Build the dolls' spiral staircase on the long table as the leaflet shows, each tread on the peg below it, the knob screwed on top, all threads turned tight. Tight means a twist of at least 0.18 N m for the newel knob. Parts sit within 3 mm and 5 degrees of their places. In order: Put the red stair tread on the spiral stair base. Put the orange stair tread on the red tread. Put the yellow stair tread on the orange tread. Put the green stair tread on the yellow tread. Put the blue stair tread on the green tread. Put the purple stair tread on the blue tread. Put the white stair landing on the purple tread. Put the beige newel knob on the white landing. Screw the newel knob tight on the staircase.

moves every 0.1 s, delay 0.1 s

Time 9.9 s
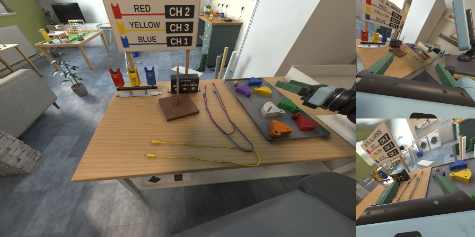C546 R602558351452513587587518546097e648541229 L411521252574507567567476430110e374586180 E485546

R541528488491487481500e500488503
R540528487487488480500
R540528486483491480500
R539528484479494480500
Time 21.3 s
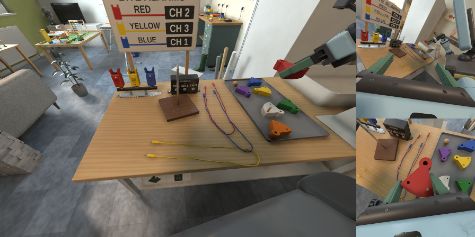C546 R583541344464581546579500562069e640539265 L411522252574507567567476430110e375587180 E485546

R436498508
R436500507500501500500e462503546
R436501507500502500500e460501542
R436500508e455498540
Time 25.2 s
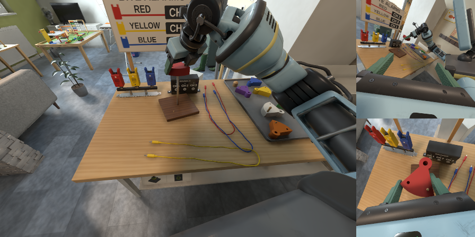C546 R496548360468581549584500555069e578542312 L411521252574507567567476430110e375587180 E485546

R501532501
R501537501
R501539501
R501540501
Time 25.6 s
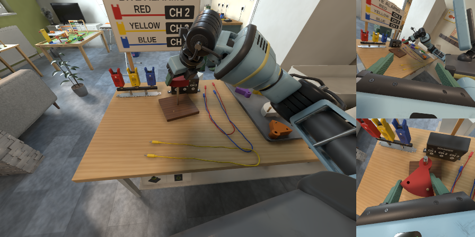C546 R496561360468581549583500555069e581550311 L411521252574507567567476430110e375587180 E485546

R501540501
R501540501
R501539501
R501539501
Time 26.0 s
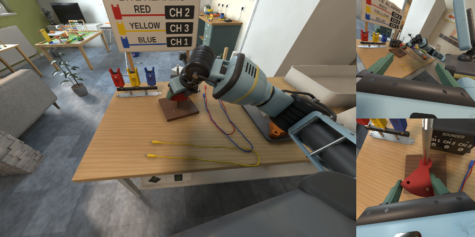C546 R496578360467581549583500555069e583559309 L411521252574507567567476430110e375587180 E485546

R501534501
R501528501
R501519501
R500513501500501500500
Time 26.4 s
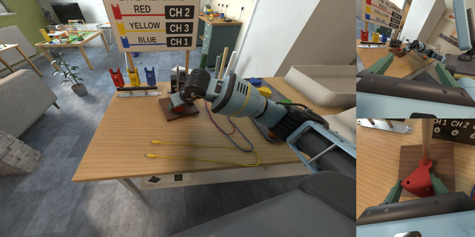C546 R496593360467581549583500555069e585566306 L411521252574507567567476430110e375587180 E485546

R500508501
R500505501
R501503501
hold
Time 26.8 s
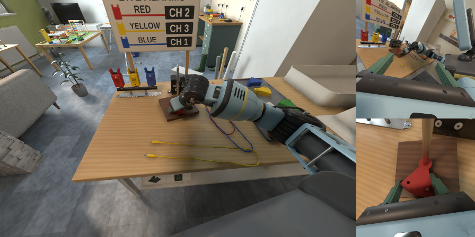C546 R496597360468581550584500555069e585568306 L411521252574507567567476430110e375587180 E485546

hold
R501503501499500500522
hold
hold
hold
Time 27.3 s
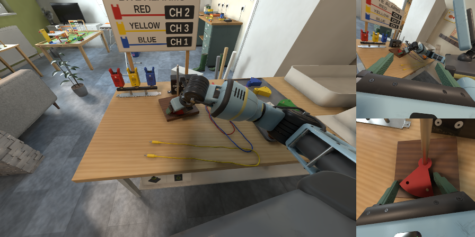C546 R496597360468581549584500555091e585568305 L411521252574507567567476430110e375587180 E485546

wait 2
R502496496
R506490491e510493500
R514481484500499500500
R522478479500497500497
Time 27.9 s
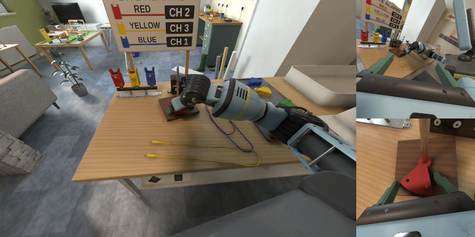C546 R498595358468581549584500555091e587566305 L411521252574507567567476430110e375586180 E485546

R533481480500493500500
R544487483500488500497
R553493486500484500500
R558497488499482500500
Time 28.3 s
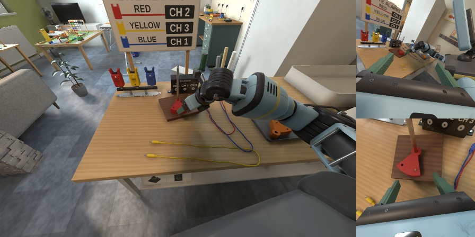C546 R512587350463581546578500563085e603562300 L411521252574507567567476429110e375586180 E485546

R558498489499481500500
R560498489500480500500
R559498489500481500500
R560498489499481500497
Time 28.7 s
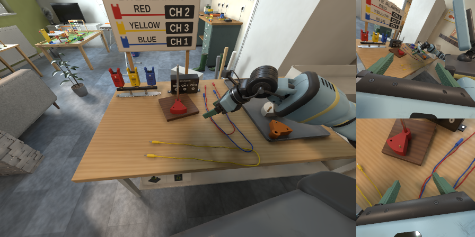C546 R537586345452581534558500582085e626556283 L411521252574507567567476429110e375586180 E485546

R560498489499481500500
R560498489500481500500
R559498489500481500500
R560498488500481500500
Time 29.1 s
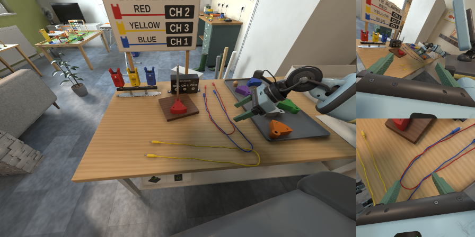C546 R563586340445581519533500594082e638547267 L411521252574507567567476430110e375586180 E485546

R560498489500481500500
R560499489500481499500
R557499489500481499500
R554499489500483500500
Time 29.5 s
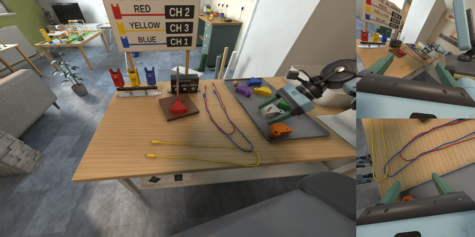C546 R589585335442581503506500600082e642541259 L411521252574507567567476430110e375586180 E485546

R540500492500487500500
R526500495500491499500
R512501498
hold
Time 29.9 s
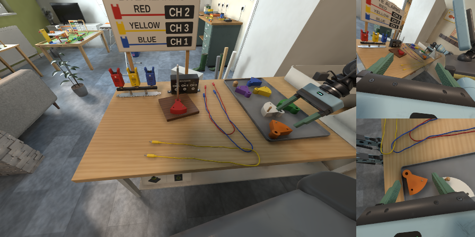C546 R608584331442581492486500599082e642541258 L411521252574507567567476430110e374586180 E485546

R500501500
hold
R500501500
R498505500
R497512500
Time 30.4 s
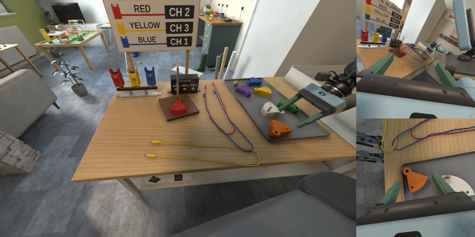C546 R608584331443582491485500599082e642541259 L411521252574507567567476430110e375586180 E485546

R496520500
R495526500
R496527500
R498524500
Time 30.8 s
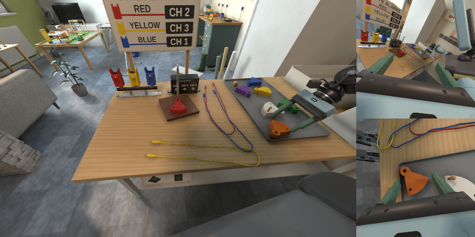C546 R607592331443582491485500599082e642542259 L411521252574507567567476430110e375586180 E485546

R499517500
R500511500
R500505500
hold
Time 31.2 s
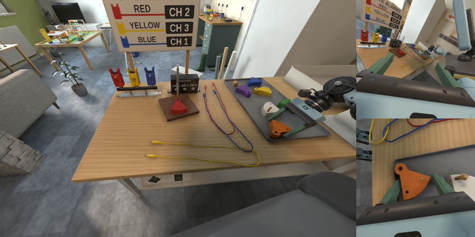C546 R606600331443582491485500599082e642543260 L411521252574507567567476430110e375586180 E485546

hold
R500500500500500500460
R500500500500500500460
R500500500500500500460
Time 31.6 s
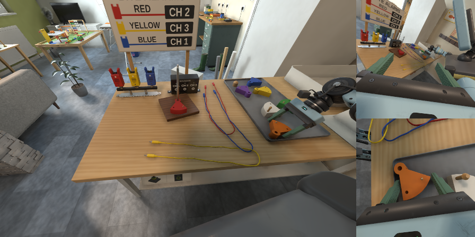C546 R606601331443582491485500599072e642543260 L411521252574507567567476430110e375586180 E485546

R500500500500500500460
R500500500500500500490
R500500500500500500490
R500500500500500500490
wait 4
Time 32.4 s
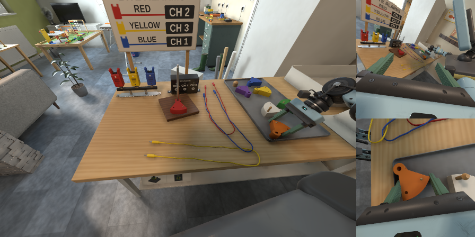C546 R606601331443582491485500599068e642543260 L411521252574507567567476430110e375586180 E485546

R500493500
R500484500
R499472500
R496463501500501500500
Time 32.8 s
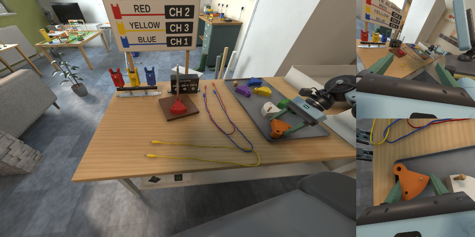C546 R606597331443582491485500599067e642543259 L411521252574507567567476430110e374586180 E485546

R486462504500505500500
R474465507500510500500
R461471511499515500500
R451474514500519500500
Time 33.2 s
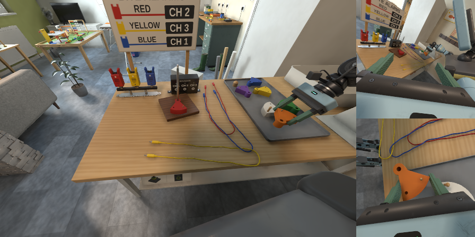C546 R600582333443582496493500600067e642540259 L411521252574507567567476430110e374586180 E485546

R446477516500521500500
R446477516500521501500e493506517
R447477516500521501500e490506522
R447477516500522500500
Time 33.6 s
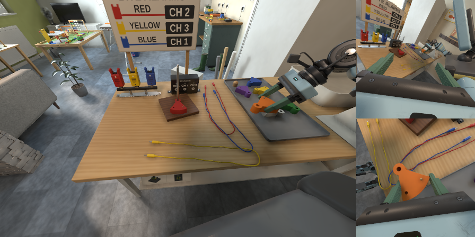C546 R578572340444582513522500597067e640543264 L411522252574507567567476430110e375587180 E485546

R447478515500521500500
R448478515500521500500
R448478516500522500500
R448477516500522500500
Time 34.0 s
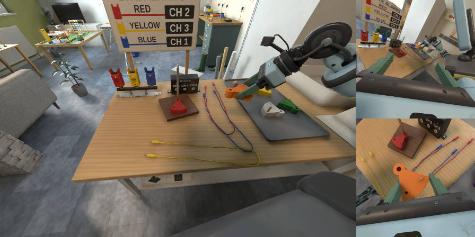C546 R555562346451582530552500586067e631547279 L411521252574507567567476430110e375586180 E485546

R447477515500521501500e457493542
R447477515500521501500
R448477515500522500500
R449478514500522500500
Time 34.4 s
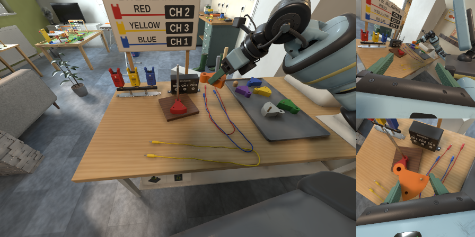C546 R532551353462582543576500565067e612545298 L411521252574507567567476430110e375586180 E485546

R451478513500520500500
R455480512500518500500
R465485509501514500500
R478491506501509500500
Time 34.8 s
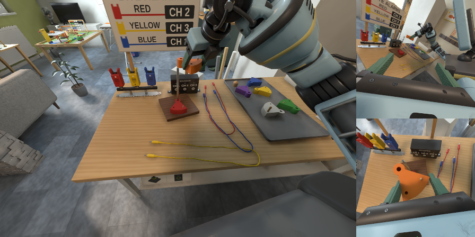C546 R510542359477582552592500539067e586536310 L411521252574507567567476430110e375586180 E485546

R491496503500505500500
R498498501
hold
R500500500
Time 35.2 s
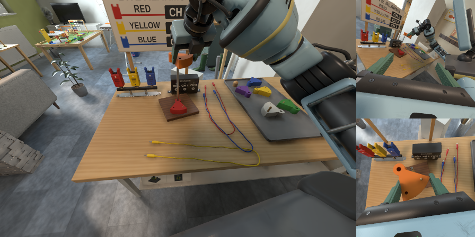C546 R504539361483582555595500531067e578533311 L411521252574507567567476430110e375586180 E485546

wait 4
R502501503
R505503506500501500500
R509506509
R510508511501501500500
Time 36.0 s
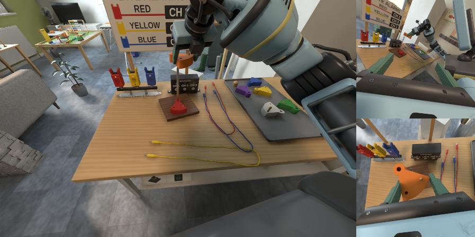C546 R505540362483582555595500530067e578533311 L411521252574507567567476430110e375586180 E485546

R508508509
R504508505500501500500
R502508502
R501508501
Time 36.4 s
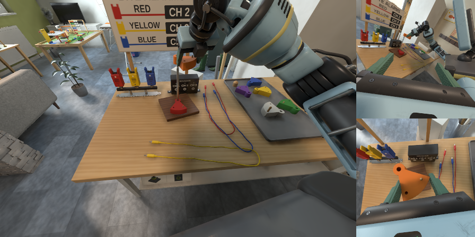C546 R508544365484582555596500529067e581536311 L411521252574507567567476430110e375586180 E485546

R500506500
R500504500
hold
hold
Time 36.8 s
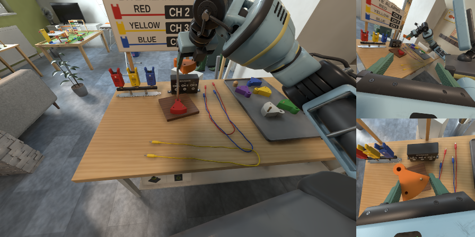C546 R509546366484582555596500529067e582537311 L411521252574507567567476430110e375586180 E485546

hold
R500503499
R500507499
R500516500
R500525501
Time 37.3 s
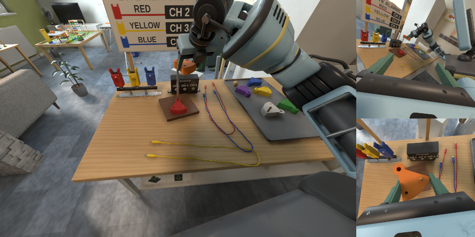C546 R509548366484582555596499529067e582538311 L411521252574507567567476430110e375586180 E485546

R500533501
R500538500
R500541500
R499541500
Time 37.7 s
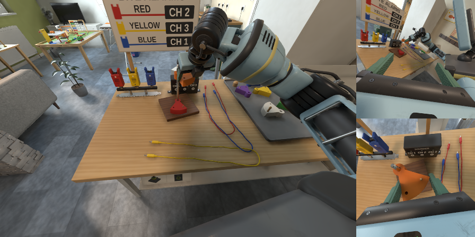C546 R509561366484582556596499529067e585545310 L411521252574507567567476430110e375586180 E485546

R500540500
R500539501
R500535501
R499528500e503510497
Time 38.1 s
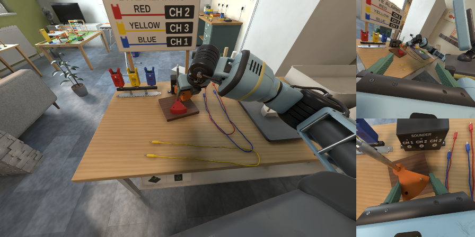C546 R509579366484582555596500529067e587554308 L411521252574507567567476430110e375586180 E485546

R499520500
R499513500500501500500
R500509500
R500505500500501500500
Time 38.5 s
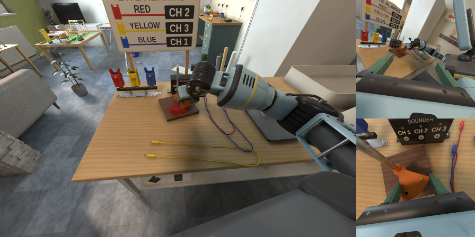C546 R509589366484582556596500529067e588558307 L411521252574507567567476430110e375586180 E485546

R500503500
hold
hold
R499503500499500500515
hold
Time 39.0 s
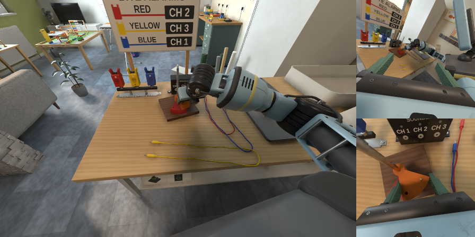C546 R509589366484581556596500528067e588559307 L411521252574507567567476430110e375587180 E485546

hold
hold
hold
hold
R502495495
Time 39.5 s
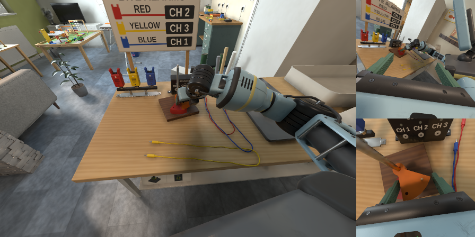C546 R508590365484582555596500528082e588559307 L411521252574507567567476430110e375587180 E485546

R504489490
R509482485
R516479483501501499508
R527482491501502500500
